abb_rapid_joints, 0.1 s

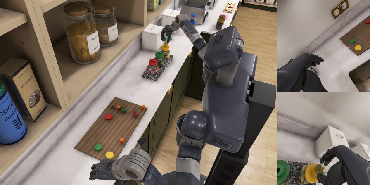R joints 70 82 -50 44 58 -73 -7, 515 -682 184, 0 0 -100, 88 -48 0, 27, tips 14 27 124, 24 68 125, 6 69 125, -10 43 56, -22 42 51. L joints 103 71 -39 110 88 -107 -3, 299 456 259, 0 0 -100, -100 0 0, 96, tips 15 12 123, 21 -106 124, 4 -106 125, -13 -107 122, -28 -104 102. Torso joints 626. Base. Camera 37 760 1047, 32 -66 -68, -90 -44 0
T_ROB_R: MoveAbsJ [69.5,81.6,-49.9,43.7,57.8,-72.6,-6.8], vmax, fine, tool0;
T_ROB_R: g_MoveTo 26.7;
T_ROB_R: Set_thumb [14.5,26.7,124.2];
T_ROB_R: Set_index [23.5,68.0,125.2];
T_ROB_R: Set_middle [6.0,68.8,125.4];
T_ROB_R: Set_ring [-10.2,43.1,56.0];
T_ROB_R: Set_little [-21.8,41.5,50.9];
T_ROB_L: MoveAbsJ [102.8,71.2,-38.8,110.2,87.9,-106.6,-2.5], vmax, fine, tool0;
T_ROB_L: g_MoveTo 96.0;
T_ROB_L: Set_thumb [15.1,12.0,123.1];
T_ROB_L: Set_index [21.1,-105.7,124.2];
T_ROB_L: Set_middle [4.0,-106.2,125.3];
T_ROB_L: Set_ring [-12.5,-106.9,121.5];
T_ROB_L: Set_little [-28.1,-104.4,102.2];
Set_torso [625.9];
Set_base [0.0,0.0,0.0];

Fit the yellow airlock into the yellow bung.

T_ROB_R: MoveAbsJ [69.6,81.4,-49.9,43.7,57.8,-72.4,-6.8], vmax, fine, tool0;
T_ROB_R: g_MoveTo 12.1;
T_ROB_R: Set_thumb [15.8,42.3,120.2];
T_ROB_R: Set_index [22.6,60.2,123.3];
T_ROB_R: Set_middle [6.5,61.2,122.3];
T_ROB_R: Set_ring [-10.6,42.6,55.5];
T_ROB_R: Set_little [-21.4,41.5,50.9];
